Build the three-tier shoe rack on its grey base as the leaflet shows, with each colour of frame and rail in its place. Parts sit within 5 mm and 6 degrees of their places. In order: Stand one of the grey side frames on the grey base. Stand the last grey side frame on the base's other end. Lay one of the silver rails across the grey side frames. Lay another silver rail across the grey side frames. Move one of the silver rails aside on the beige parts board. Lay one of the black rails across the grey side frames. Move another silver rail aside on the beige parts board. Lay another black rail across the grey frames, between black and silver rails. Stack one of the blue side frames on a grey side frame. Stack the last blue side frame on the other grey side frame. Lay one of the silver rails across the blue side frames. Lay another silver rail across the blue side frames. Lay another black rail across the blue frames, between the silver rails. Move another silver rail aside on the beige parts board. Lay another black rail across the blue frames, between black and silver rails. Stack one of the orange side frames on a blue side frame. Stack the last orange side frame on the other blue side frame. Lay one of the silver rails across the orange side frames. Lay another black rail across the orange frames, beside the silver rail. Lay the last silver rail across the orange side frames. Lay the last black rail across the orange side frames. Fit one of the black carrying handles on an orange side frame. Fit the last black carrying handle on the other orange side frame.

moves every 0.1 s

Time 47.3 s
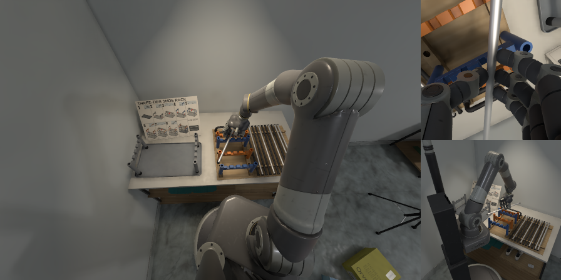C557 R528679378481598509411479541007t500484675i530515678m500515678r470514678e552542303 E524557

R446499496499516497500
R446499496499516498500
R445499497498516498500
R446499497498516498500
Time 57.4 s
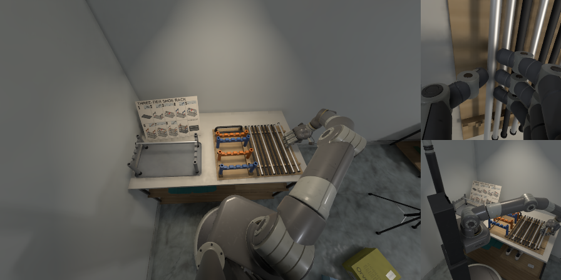C557 R638713385468595498406468493007t500485675i530515677m500515678r470515678e610604315 E524557

R493460498
R480462496
R465466493
R456471491
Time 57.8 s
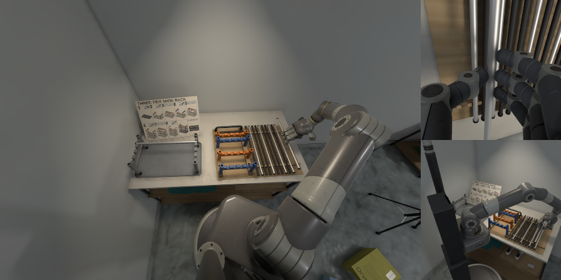C557 R627697383468595498405468493007t500485675i530515678m500515678r470515678e606585312 E524557

R453476491
R452480490
R450482490
R450484490500501501500
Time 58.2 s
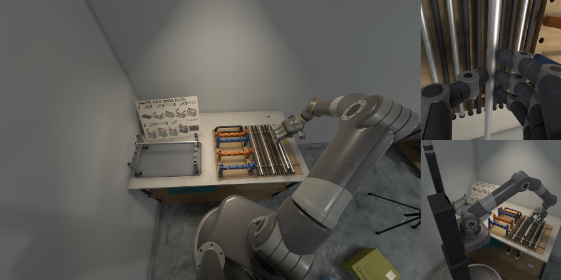C557 R605689378468595498405468493007t500485675i530515678m500515678r470515678e598566307 E524557

R450487491
R449488490499502500500e474473494
R449488490499504500500e472474494
R448489490500506499500
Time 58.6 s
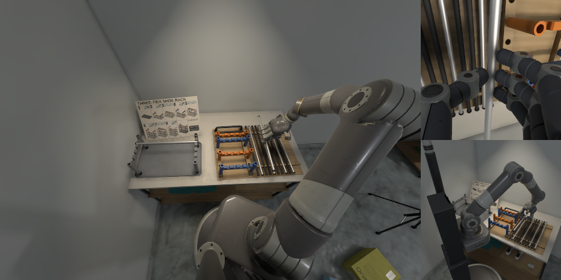C557 R583684374469595500405469498007t500485675i530515678m500515678r470515678e587554303 E524557

R449491489500507499500
R449492489499508499500
R448493490499509499500
R447494490500510498500t500511496m500493497
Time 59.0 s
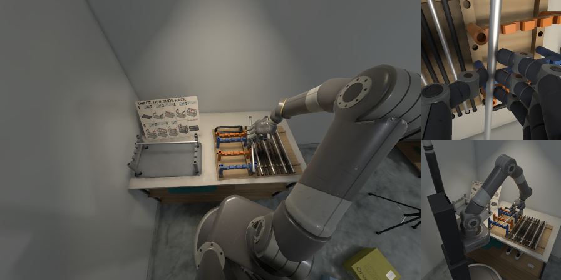C557 R560681369471596503405471511007t500485675i530515678m500515678r470515678e574544299 E524557

R448495489500511498500
R448496489499513498500
R448497489499514498500
R447497489499515497500
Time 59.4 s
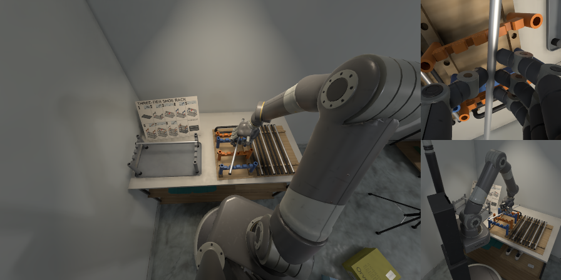C557 R537679364476597508408475530007t500484675i530515677m500515677r470515678e560538295 E524557

R448498489499515497500
R450499490498516497500
R452500490498516497500
R451499490498516498500
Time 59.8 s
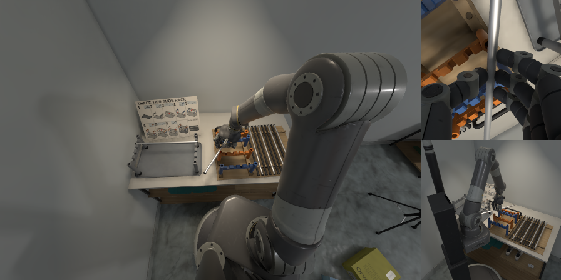C557 R515679360483598511417480552007t500484675i530515677m500515677r470515678e544535292 E524557

R450499490498516498500e471499495
R450499490498516497500e475502498
R450500491498516497500e475503499
R449500490498517498500
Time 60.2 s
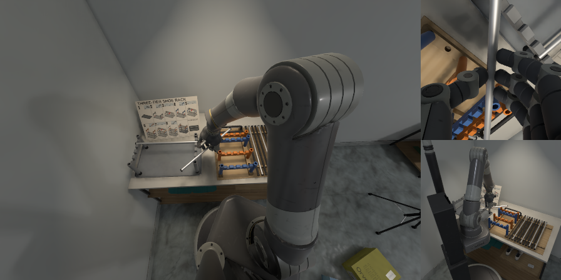C557 R496679356489599511430485569007t500484675i530515677m500515677r470515678e531535291 E524557

R448500489497517498500
R448499490497517498500
R448499490498517498500
R448499490498516499500
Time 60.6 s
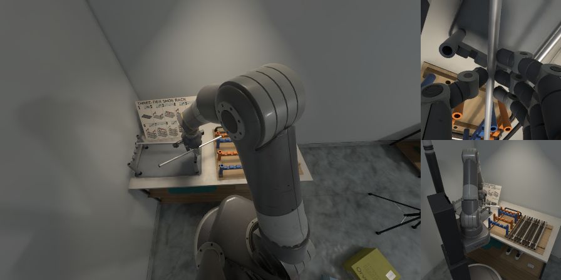C557 R470679351496600508453491588007t500484675i530515677m500515677r470515678e515538289 E524557

R447500490497516499500
R448500490497517499500
R448500490497517499500
R449499490497516500500
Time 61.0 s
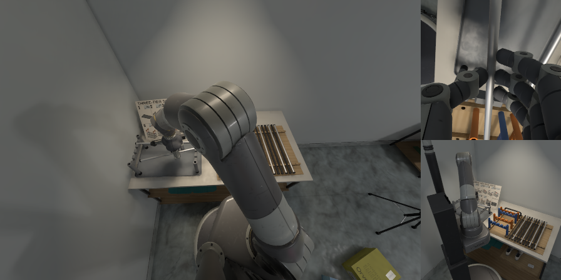C557 R447679346500600504477496597007t500484675i530515677m500515677r470515678e501545288 E524557

R450499491497515500500t500511496i500493497r500492497
R458500492497513500500
R468500493498510501500
R481499496499506501500
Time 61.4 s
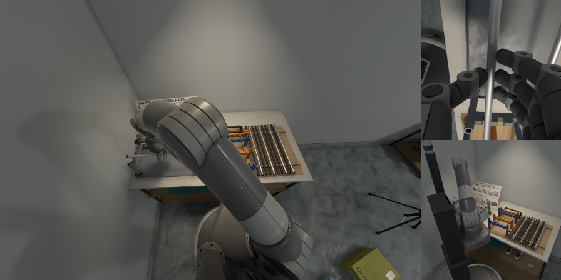C557 R430679343500600500495500600007t500484675i530515677m500514677r470514678e490552287 E524557

R493499499
hold
hold
R501501499
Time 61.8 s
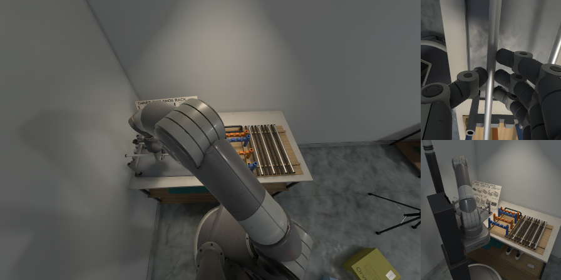C557 R429679343500600500495500600007t500484676i530515677m500514677r470514678e489553287 E524557

R501510499
R501520500500501500500
R501524500
R500522500
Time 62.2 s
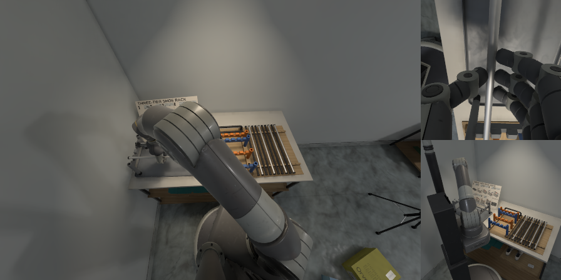C557 R430687342500600500496500600007t500484676i530515677m500514677r470514678e487556289 E524557

R501520500
R500517500
R500510500
hold
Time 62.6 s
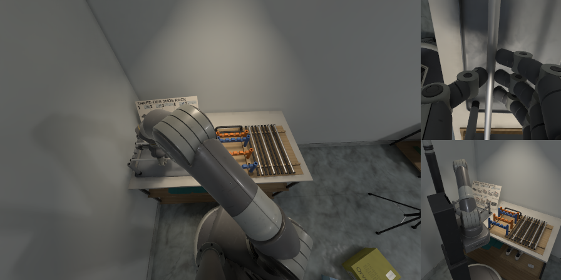C557 R430693343500600500496500600007t500484676i530514677m500514677r470514678e485560291 E524557

hold
hold
Rt500506498i500497499m500497499r500496498
Rt500501500i500499500m500499500r500499500
Rt500498500i500502500m500502500r500502500
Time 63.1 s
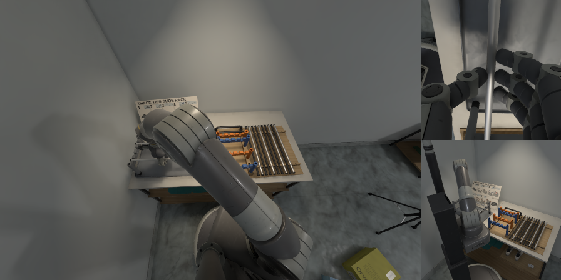C557 R430693343500600500496500600008t500483676i530514677m500515677r470515678e485560291 E524557

Rt500497500i500503500m500503500r500503500
Rt500496500i500504500m500504500r500504500
hold
Rt500497500m500501500
Rm500501500
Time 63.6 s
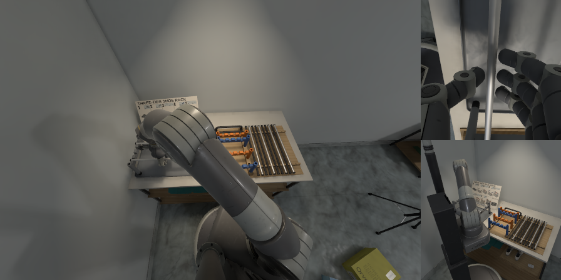C557 R430693342500600500496500600016t500480676i530518677m500519677r470519678e485560291 E524557

R500494500i500501501r500501500
R500483500t500499500i500501501m500501501
R504472501i500501501
R510466502500499500500
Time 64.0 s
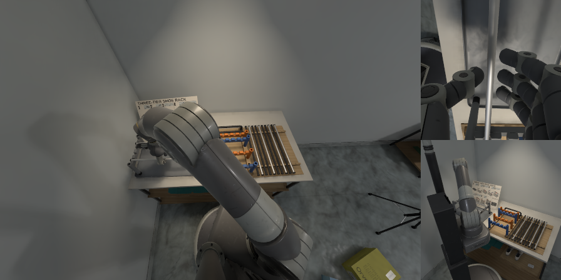C557 R430686343500600500496500600018t500478676i530520678m500520678r470520678e487556289 E524557

R523468504500498500500t500502500i500499500r500499500
R538476507500496500500t500505498i500498499m500498499r500498499
R548485510501495500500t500502500i500499500r500499500
R552492511501495500500t500504498i500498499m500497499r500498499
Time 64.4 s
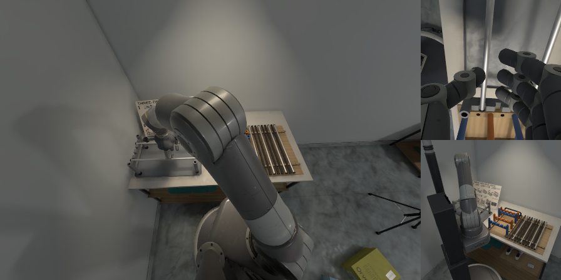C557 R445675346499600502491498600015t500481675i530519678m500519678r470519678e499546287 E524557

R553496510501495499500t500505498i500497499m500496499r500497499
R554499510501495499500t500499500i500499500m500500501r500499500
R554501510501494499500m500501501
R553503511500494500500i500501501r500501501
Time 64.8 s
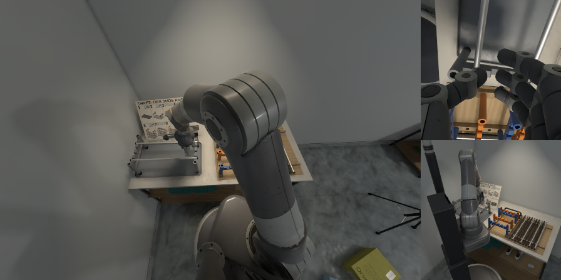C557 R466675350499600503484497599011t500483674i530517677m500517678r470517677e511539287 E524557

R553504511501495500500t500498501e521493503
R553504511501494500500e520493502
R553503510501493500500e523494503
R554504510502493500500
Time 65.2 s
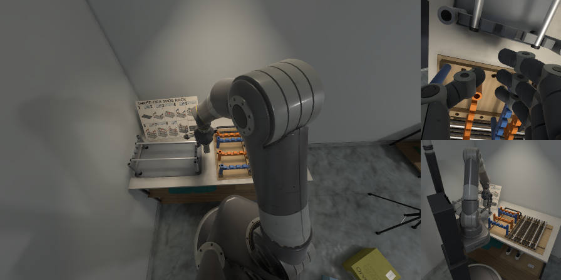C557 R492677356498600505473495596015t500480675i530518678m500518678r470518678e521537289 E524557

R554504511502492500500
R553503510502491500500
R553503510502490500500
R553503510502489500500
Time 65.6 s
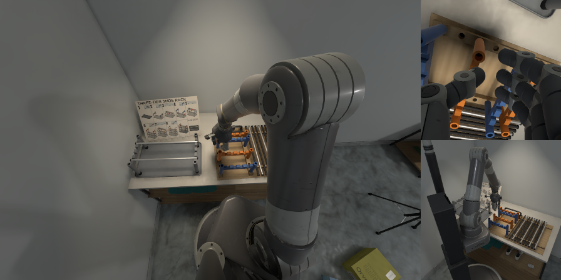C557 R513678360496600507462492592015t500480676i530518678m500518678r470518678e533535291 E524557

R554503511502488501500
R553504511502488501500
R554504511502487501500
R554503510503485501500
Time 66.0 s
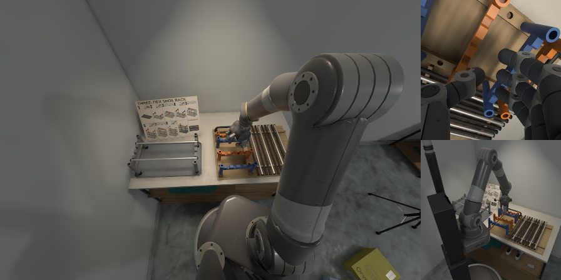C557 R539680365493599509443488581015t500480676i530518678m500518678r470518678e547536295 E524557

R553504510503485502500
R553505510503484502500
R553507510502484502500
R553509510502484503500
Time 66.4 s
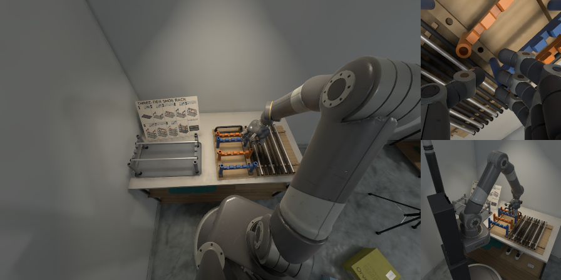C557 R562682370488599511426484565015t500480676i530518678m500518678r470518678e565540297 E524557

R553512510502484503500
R553514511502484503500
R551515511502483503500
R551517510502483503500
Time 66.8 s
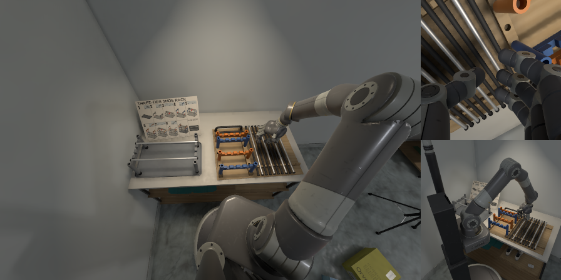C557 R585688375480598509413478543015t500480676i530518678m500518678r470518678e584550301 E524557

R551519510502484503500e537532508
R550520510502484503500
R549521510502484503500
R550521510501485503500
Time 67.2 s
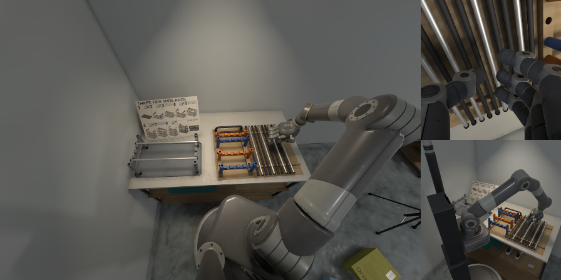C557 R605695379474596506406473523015t500480676i530518678m500518678r470518678e601566304 E524557

R549522510501485503500
R546523510501485502500
R540521509501486502500
R531516507501490501500
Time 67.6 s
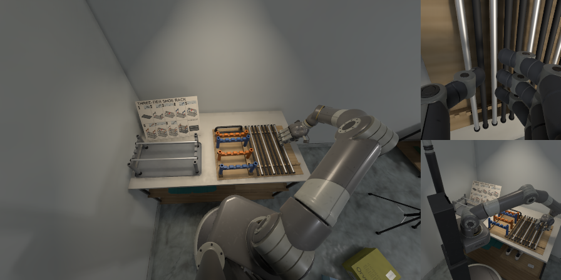C557 R627706383468595499405468498015t500480676i530518678m500518678r470518678e611589309 E524557

R519510504500494500500
R508504502
hold
R499500500501500500500
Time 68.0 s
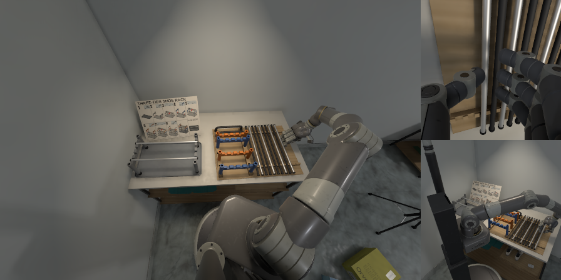C557 R632709384468595497406467493015t500480676i530518678m500518678r470518678e612596311 E524557

hold
hold
R500507500
R499514500
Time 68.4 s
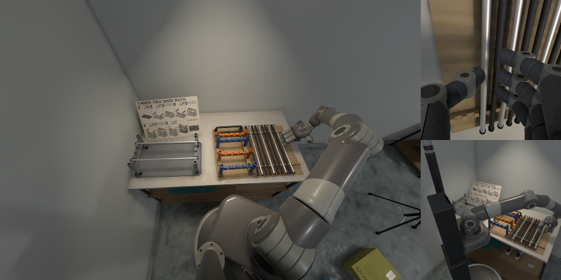C557 R632709385467595498406467492015t500480676i530518678m500518678r470518678e612596311 E524557

R499518500
R500516500
R500515500
R500513500t500503500i500496500m500496500r500496500
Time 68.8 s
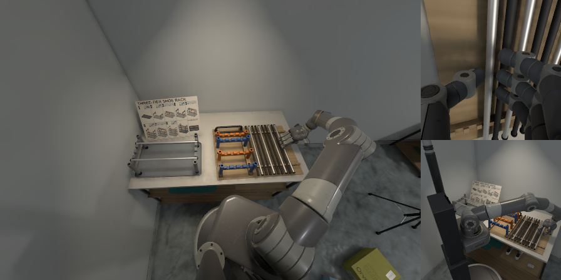C557 R632717385467594498406467492015t500480676i530518678m500518678r470518678e613602312 E524557

R500509500t500504500i500495500m500495500r500495500
R499505500t500504500i500495500m500495500
R499503500t500499500i500501500m500499500r500501500
Rt500504498i500498499m500498499r500498499
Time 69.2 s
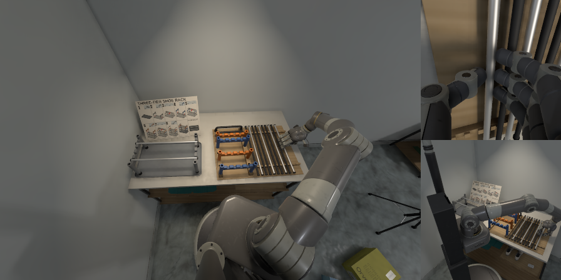C557 R632719385467594498406467492009t500482676i530514678m500514678r470514678e613603313 E524557

Rt500510496i500496498m500495498r500496498
Rt500514494i500493497m500493497r500493497
R500501500r500494498
R500492500500500499500i500493498
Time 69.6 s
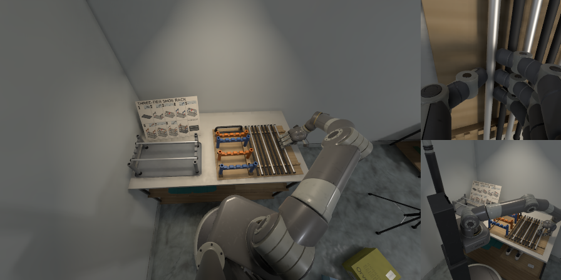C557 R632719385467594498406467493007t500483675i530514677m500514678r470514677e613603312 E524557

R502483500500500498500t500512495r500494498
R508482501500500495500
R514489501500500491500
R518496502501500488500
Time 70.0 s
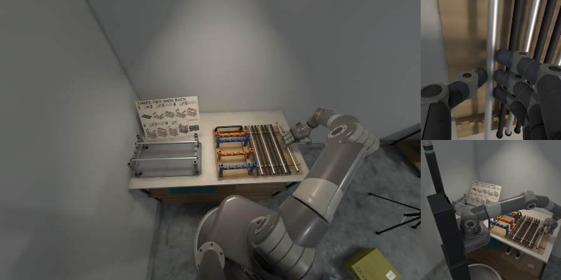C557 R635714385473596498404473493007t500483675i530514678m500514678r470514677e611597312 E524557

R521498502501500486500
R518502500501500488500
R513507501501500491500
R506513501
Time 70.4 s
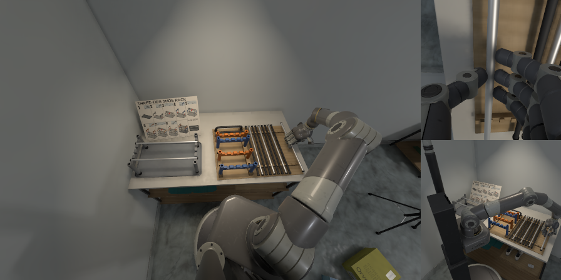C557 R643715385491600500401491492007t500483675i530514678m500514678r470514677e608593313 E524557

R502515500500500498500
R501510499
hold
R500499500
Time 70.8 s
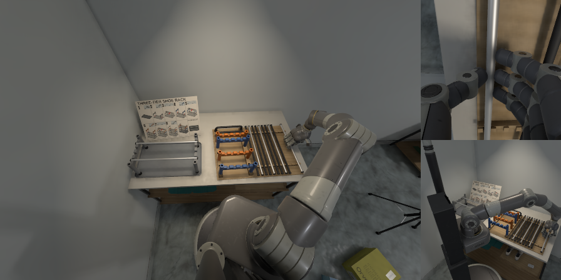C557 R644719385493600500401493492007t500483675i530514678m500514678r470514677e608595314 E524557

R500500500
Rt500509496i500495498m500495498r500495498
Rt500503499i500498500m500498500r500498500
Rt500499500i500501500m500501500r500501500
Rt500498500i500502500m500502500r500502500
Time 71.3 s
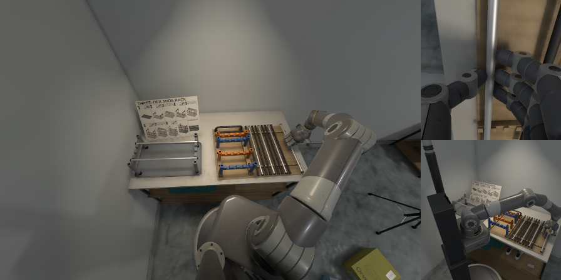C557 R644719385493600500401493492009t500483675i530514678m500514678r470515678e608595314 E524557

Rt500498500i500502500m500502500r500502500
hold
R500498500i500501500m500501500r500501500
R500489500i500502500m500502500r500502500
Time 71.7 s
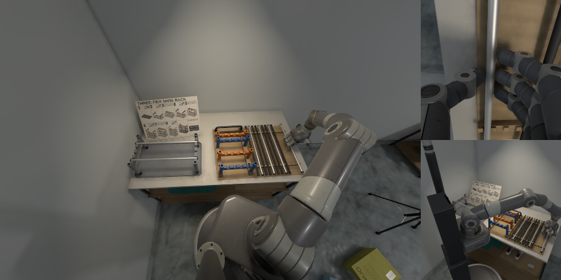C557 R644719385493600500401493492012t500481675i530516678m500516678r470516678e608595314 E524557

R498480500500500501500t500499500i500502500m500502500
R490478499500500504500i500502500m500502500r500502500
R481484498499500508500i500501500m500501500r500501500
R472490498499500512500
